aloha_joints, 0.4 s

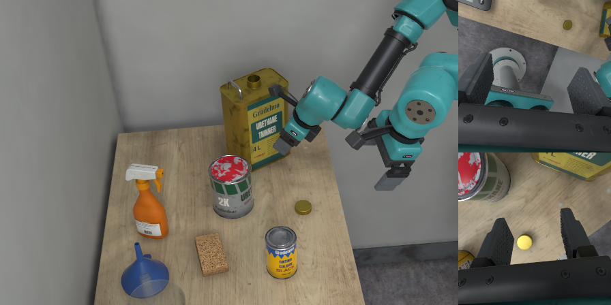R joints -28 35 107 -65 48 -83, 662 -58 177, 45 -24 -86, -42 -90 3, 60. L joints -18 -3 107 -17 60 -141, 479 271 391, 36 -18 -92, 25 -93 28, 94. Camera 612 1257 1259, 11 -75 -65, -99 -9 -8
[-0.322, -0.052, 1.864, -0.295, 1.042, -2.464, 1.00, -0.483, 0.616, 1.867, -1.129, 0.841, -1.446, 0.64]

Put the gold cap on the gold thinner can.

[-0.322, -0.052, 1.864, -0.294, 1.042, -2.465, 1.00, -0.505, 0.718, 1.758, -0.701, 0.852, -1.673, 0.64]
